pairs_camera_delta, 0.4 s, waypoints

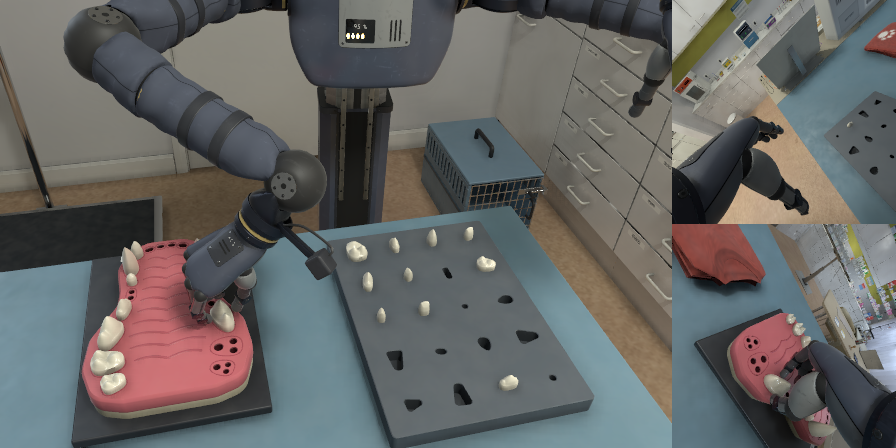R -153 115 819, -12 61 78, -86 33 -40, 17, tips 15 24 124, 15 67 125, 7 44 67, -10 41 60, -21 40 54. L 375 -105 713, -2 78 63, -8 -63 77, 96, tips 15 12 123, 21 -106 124, 4 -106 125, -13 -107 122, -28 -104 102. Base. Camera 682, 2 -78 -63

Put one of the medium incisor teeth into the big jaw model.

R: position x=+7 y=-22 z=-15 grip=+6 thumb thumb_x=+0 thumb_y=-4 thumb_z=+0 index index_x=+0 index_y=+6 index_z=+0 middle middle_x=-1 middle_y=-1 middle_z=+6 ring ring_x=+0 ring_y=-1 ring_z=+4 little little_x=+0 little_y=-1 little_z=+3 | L: position x=+0 y=+0 z=+0 | base forward=+0 left=+0 turn_left=+0.0
